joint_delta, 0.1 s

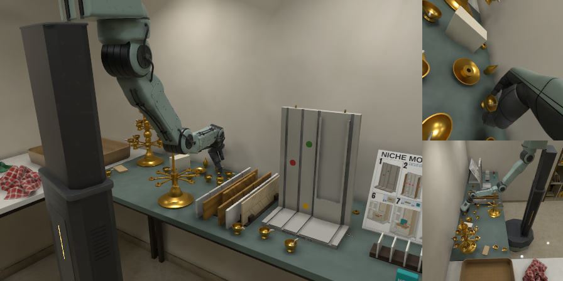R joints -23 32 55 15 -50 -48, 715 317 834, 22 -13 -97, 50 87 0, 30, tips 20 23 148, 20 90 150, 8 53 89, -14 48 80. Torso joints 728. Base. Camera -402 -903 1484, 63 72 -29, 74 -67 -3

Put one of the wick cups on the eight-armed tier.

R500500497501503499488t500510500i500490500m500500500r500500500
